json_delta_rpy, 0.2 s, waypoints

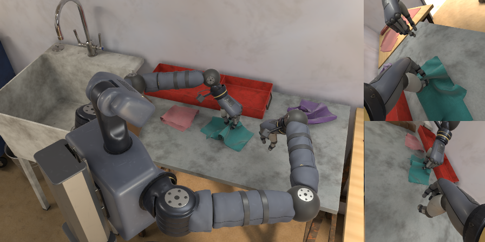R 581 -105 99, -1 -1 -100, 23 97 -1, 12, tips 15 28 124, 15 66 125, 7 44 74, -10 40 66, -21 39 60. L 583 94 49, -1 0 -100, -23 97 1, 0, tips 15 -42 123, 16 -57 124, 7 -45 63, -10 -43 56, -22 -42 51. Base. Camera -229 -694 1141, 43 59 -68, 77 -63 -6

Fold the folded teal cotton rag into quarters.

{"right": {"position": {"x": 0.1, "y": 0.0, "z": -0.1}, "thumb": {"thumb_x": -0.1, "thumb_y": -0.8, "thumb_z": -0.2}, "index": {"index_x": 0.3, "index_y": -0.6, "index_z": 0.2}, "middle": {"middle_x": -0.1, "middle_y": -0.2, "middle_z": -0.4}, "ring": {"ring_x": 0.0, "ring_y": 0.0, "ring_z": 0.2}, "little": {"little_x": 0.2, "little_y": -0.6, "little_z": 0.6}}, "left": {"position": {"x": 0.2, "y": 0.0, "z": 3.8}, "thumb": {"thumb_x": 1.9, "thumb_y": -17.4, "thumb_z": -7.3}, "index": {"index_x": 3.2, "index_y": 18.3, "index_z": -8.1}, "middle": {"middle_x": 0.0, "middle_y": -0.1, "middle_z": 0.0}, "ring": {"ring_x": -0.1, "ring_y": -0.3, "ring_z": -0.2}, "little": {"little_x": 0.4, "little_y": 0.0, "little_z": 0.0}}}
